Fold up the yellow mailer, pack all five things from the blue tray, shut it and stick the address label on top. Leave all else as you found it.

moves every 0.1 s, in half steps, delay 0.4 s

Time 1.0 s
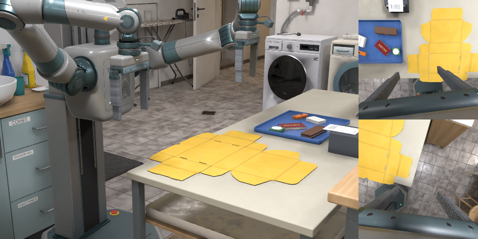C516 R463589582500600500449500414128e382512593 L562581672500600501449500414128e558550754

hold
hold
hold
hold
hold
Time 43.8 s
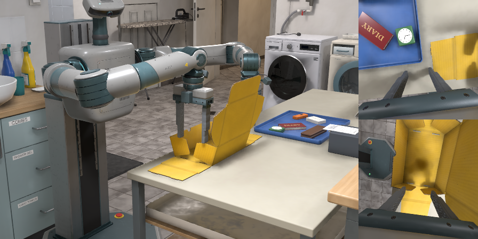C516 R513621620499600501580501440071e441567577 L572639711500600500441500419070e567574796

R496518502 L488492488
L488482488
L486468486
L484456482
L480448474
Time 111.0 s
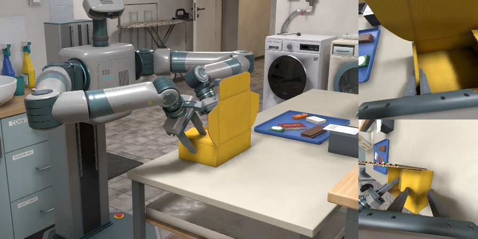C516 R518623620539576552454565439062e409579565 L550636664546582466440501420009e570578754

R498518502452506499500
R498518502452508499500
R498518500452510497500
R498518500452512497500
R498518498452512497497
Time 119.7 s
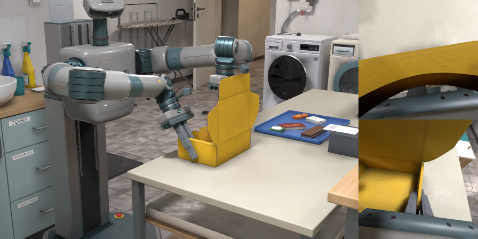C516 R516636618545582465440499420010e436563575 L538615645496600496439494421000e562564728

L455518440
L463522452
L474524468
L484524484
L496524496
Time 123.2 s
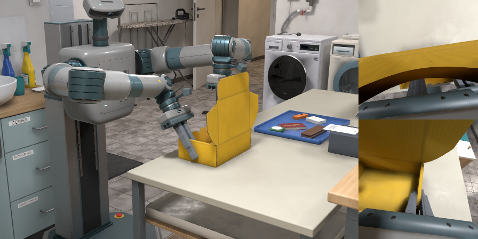C516 R516636618545582465440500420009e436564575 L540615650499600498440498420000e563562732

L504524508
L500522504
L498522502
L498522502
L498522502
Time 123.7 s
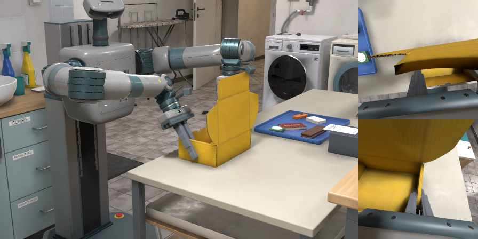C516 R517636618545582465440499420009e436564575 L548619662500600500440500420000e567566744

hold
hold
L500500500500500500500
hold
hold
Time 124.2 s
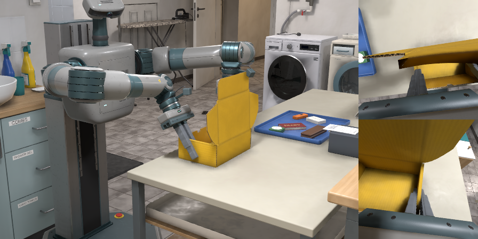C516 R516636618545582465440499420009e436564575 L548621662500600500440500420000e568567744

hold
L498498502
hold
hold
hold
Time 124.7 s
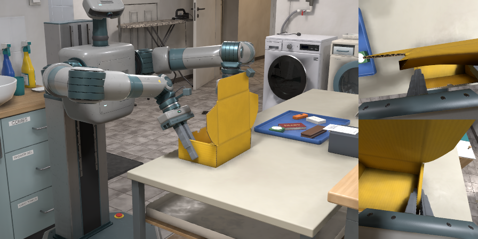C516 R516636618545582465440499420009e436564575 L548621662500600500440500420000e567567744

R498498502500500500525 L498498502500500500535
hold
hold
hold
hold
R500482500508500514500e498494500 L502486504
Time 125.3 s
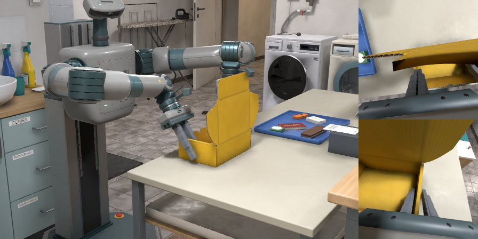C516 R516636618545582465440499420034e436564575 L548621662500600500440500420018e567567744

R500454498524500534500e494474502 L510464510
R502424498537502552500 L520450538500488500500
R502406502547502563500 L531446578500472500500
R490400502547496561500 L551458605500454500500
R470404494543490554500 L575470607500440500500
R436418475530480538500 L599482591500430502500
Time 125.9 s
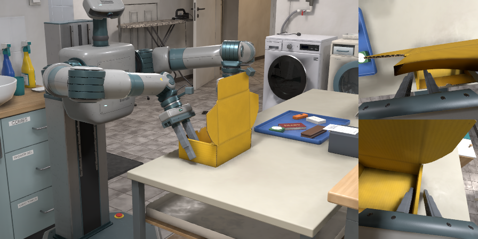C516 R517634618540586468440498420034e436562575 L549620663500600500440500420035e567566744

R402438453518472522500 L617492571502422502500
R379454441506466510500 L631496557502418500500
R363466441502464504500e372502457 L635498551502416500500e502498536
R355476446500462502500e364506461 L639498552500414498500
R350484456500462502500e358514464 L641498552500414498500
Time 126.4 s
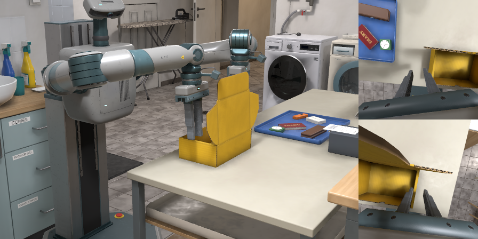C516 R513616616504600496443499418034e436554577 L560612679500600500466500406035e569563762

R348490462498460502500e356522470 L641498552500414498500
R346494466498460502500e354524478 L641498550500416498500
R346496466498460502500e350526486 L614498541502432498500
R346496468500460502500 L572498527502458496500
R346494468500460502500
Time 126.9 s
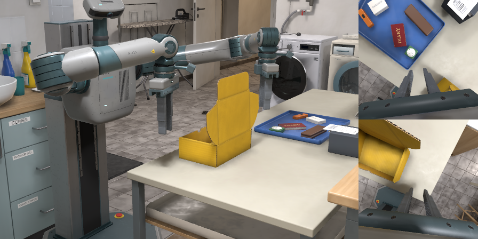C516 R488609605501600500465500406034e411554569 L587612690499600500523500403035e570563771

R344494468500460502500 L508498502500494496500
R374496475500468502500
R420498485
hold
R490500500
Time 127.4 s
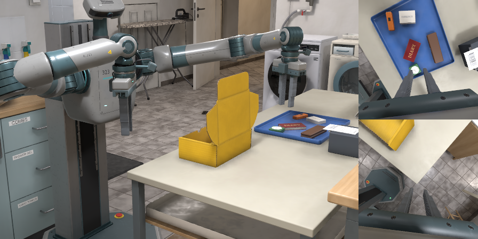C516 R458608598501600500492500400034e381559567 L607612697499600500560501420035e569563771

L500500502
hold
hold
hold
L498496502
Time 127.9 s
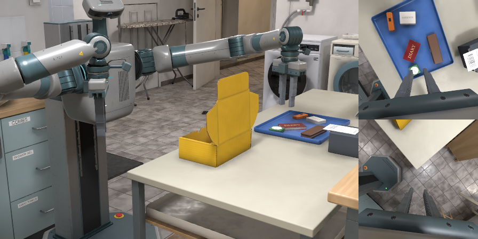C516 R442607595500600500506500400034e365564569 L608612697500600500561500421035e569563771

R498500502
hold
hold
hold
hold
B499505496
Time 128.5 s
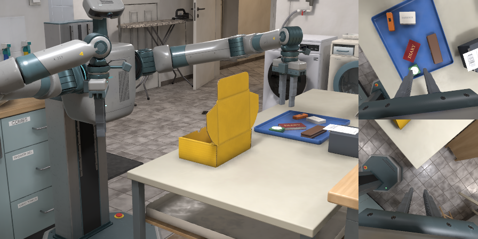C516 R442608595500600500506500400034e365564569 L608611697500600500561500421035e569563771

B496516485
B493532471
R500494508 B490546458
B489555451
L502500506 B488558449
B489553453
B491543461
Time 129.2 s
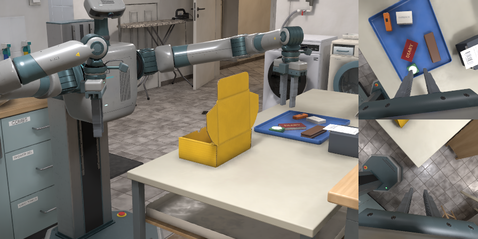C516 R438608599500600500502500400034e361564577 L608611694500600501557501418035e573563770

B495528474
hold
hold
hold
hold
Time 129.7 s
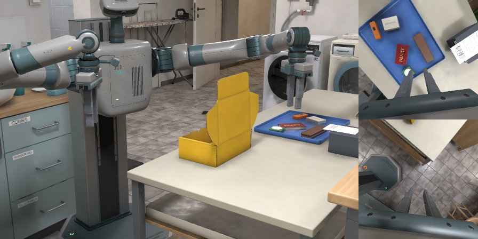C516 R430607622500600499486499401034e349564611 L613611688500600500543500410035e590563767

hold
hold
hold
hold
L506500502500496500500
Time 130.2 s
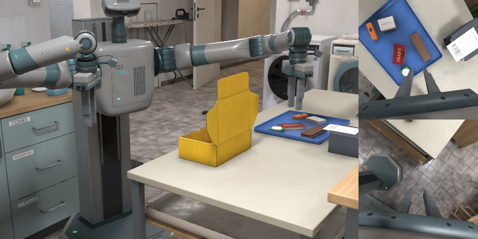C516 R428608623500600500484500401034e348564615 L613611686500600501541500409035e592563766

L542512508500478500500
L584526515498456500500
L618536521498438500500
L628538521500434500500
L596528517500450498500
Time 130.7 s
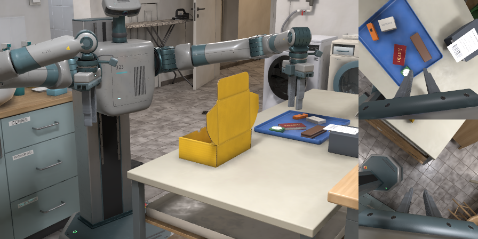C516 R429608624500600500484500401034e348564615 L613611686500600500542500409035e592563767

L554514511500470498500
L520504506
hold
hold
L500498502
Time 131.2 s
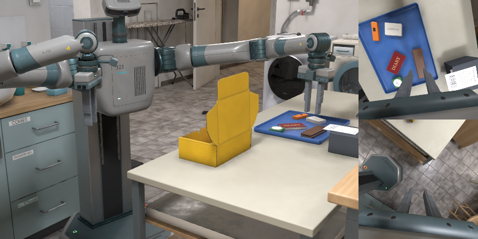C516 R429608624500600500484500401034e348564615 L633617689499600500570501429035e592565762

hold
L498504500500500498532
L494534498500502498500
L490570496
L490594496
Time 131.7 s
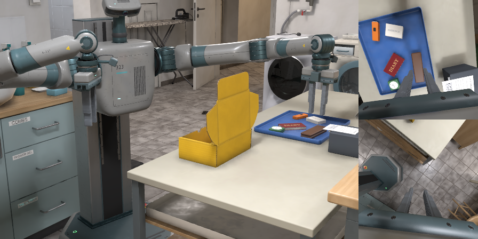C516 R429608624500600500484500401034e348564615 L635618690500600500574500433035e591565761

L492598498
L494580500
L496558502
L498534502
hold
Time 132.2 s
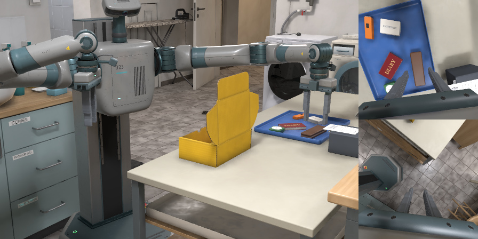C516 R429608624500600500484500401034e348564615 L634629689501600500574500432067e592570762

hold
hold
hold
L498498502500500500460
L498498502500500500460
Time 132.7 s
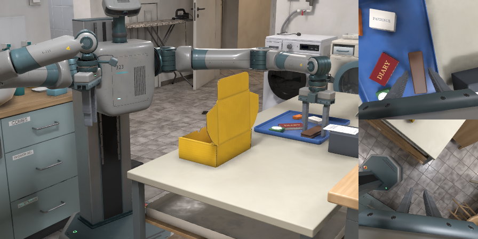C516 R429608624500600500484500401034e348564615 L634638689501600500574500432067e593576763

L498498502500500500460
hold
hold
hold
L500492502
L500462502
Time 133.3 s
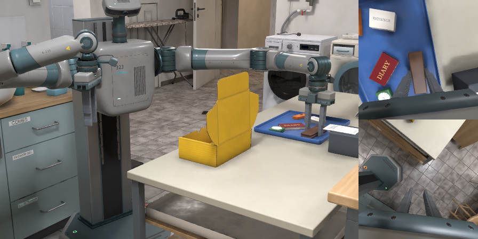C516 R429608624500600500484500401034e348564615 L634639688501600500574500432044e593576763

L498426502
L490396504
L478386506500500502500
L444394513500498502500
L408408521
L376430529
L358452530500496502500e507482562
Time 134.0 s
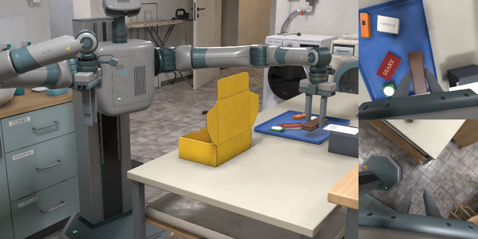C516 R429608624500600500484500401034e348564615 L634628689501600500574500432044e593572763

L348472522e505488548
L344488512e502490528
L342496496500496502500
L340498484
L340498476500496502500
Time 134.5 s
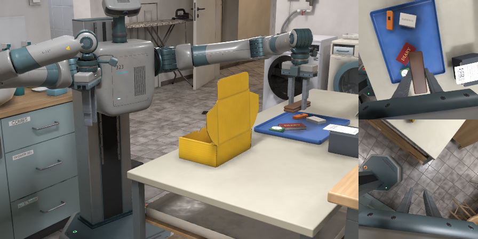C516 R429608624500600500484500401034e348564615 L614613693501600500575499434044e593564772

L340498472500496504500
L340500472
L340500470500496504500
L342500466500496502500
L346500456e473478404
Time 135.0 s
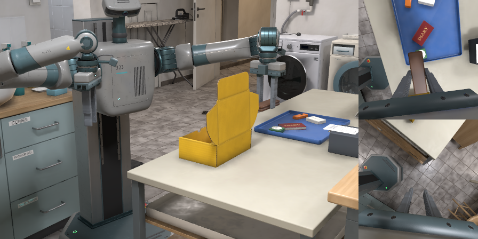C516 R429608624500600500484500401034e348564615 L583612691501600500576499436044e593563775

L361502435500496502500
L379502411
L401504385
L417506369500498502500
L429506361498498500500
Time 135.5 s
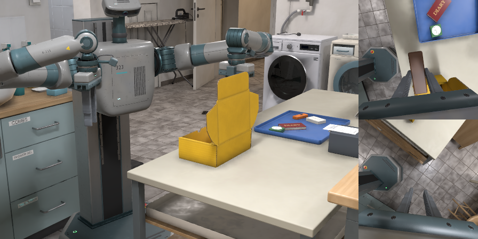C516 R429608624500600500484500401034e348564615 L553612684501600500578499438044e591560761

L434504359
L436504359
L437504367498498500500
L455504404
L475502446
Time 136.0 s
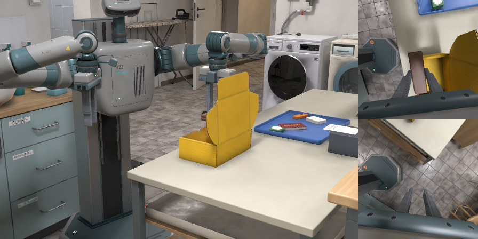C516 R429608624500600500484500401034e348564615 L534613661499600501579501439044e579558735

hold
hold
L502498502498500500500
L500498502
L500512502
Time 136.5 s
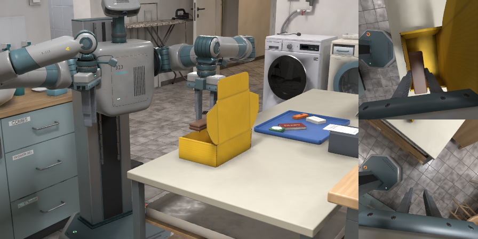C516 R428608623500600500484500401034e348564615 L524614640500600501580501440044e564558715

L502538504
L504564506
L504580506
L504586506
L502586506498500498500e508544500
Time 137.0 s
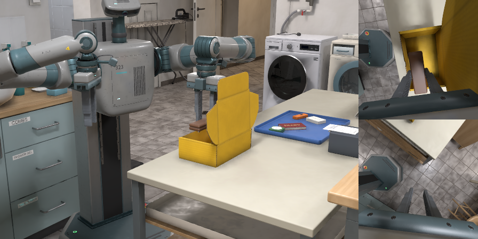C516 R428608624500600500484500401034e348564615 L524615639500600500580500440044e564558714

L502578504
L502566504
L500546504500500500500
hold
hold
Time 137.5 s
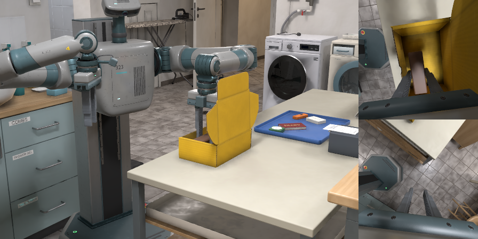C516 R429608624500600500484500401034e348564615 L525631640500600500580500440044e566567715

hold
hold
hold
hold
L502498502
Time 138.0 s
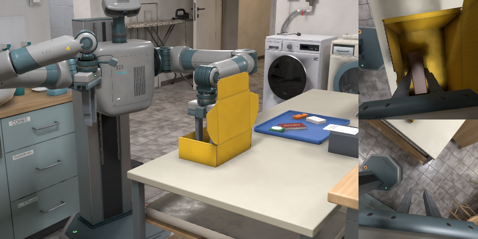C516 R429608624500600500484500401034e348564615 L525639640500600500580499440044e567571715

hold
hold
hold
hold
L500498504500500500510
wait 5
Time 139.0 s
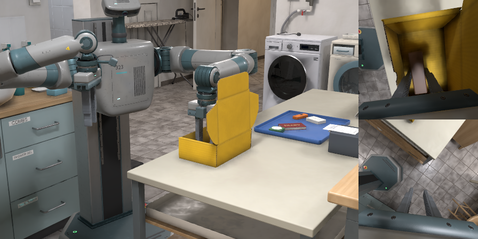C516 R429608624500600500484500401034e348564615 L526639640500600500580500440051e567571715

L500476502
L500438502
L500400502
L498376504
L508380522500498500500
L523398554502492500500
L543430590502488500500
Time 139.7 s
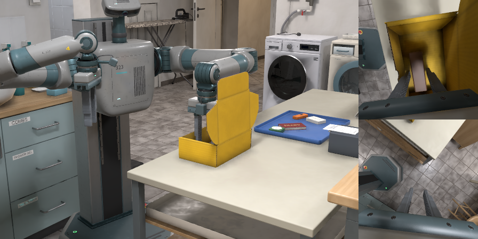C516 R429608624500600500484500401034e348564615 L526634640500600500580500440054e567570715

L557458623502484500500
L565480639502482500500
L568490649504480498500
L572494649504478498500
L580494645506478498500e563500635
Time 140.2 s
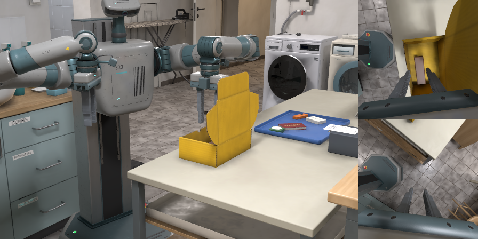C516 R428608624500600500484500401034e348564615 L529614648501600500582499443054e569558720

L595496631506476500500e555502635
L613498613506472500500
L629500593506468500500
L641500580506466498500
L647500570506466498500
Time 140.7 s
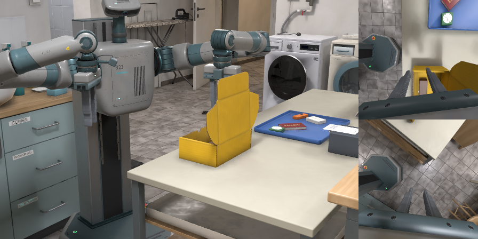C516 R429608624500600500484500401034e348564615 L544612676502600501589499455054e584557745

L649498566506466498500
L649498564506466498500e511510572
L649498564506468498500e503486564
L649504564506468498500e501484556
L649512562506468498500e502494546
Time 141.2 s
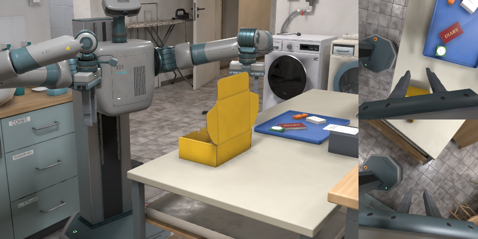C516 R429608624500600500484500401034e348564615 L570612693501600505597500475054e592559769

L647524562504466498500e504510534
L645536562504466498500
L619536551504472496500
L578524535504482496500
hold
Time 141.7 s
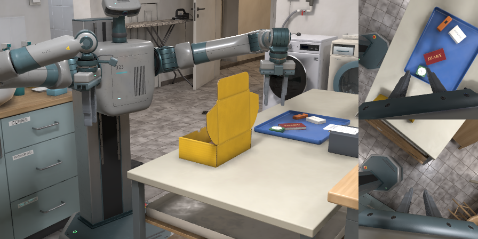C516 R429608624500600500484500401034e348564615 L600613705499600509600501498054e593558782

hold
hold
hold
hold
hold
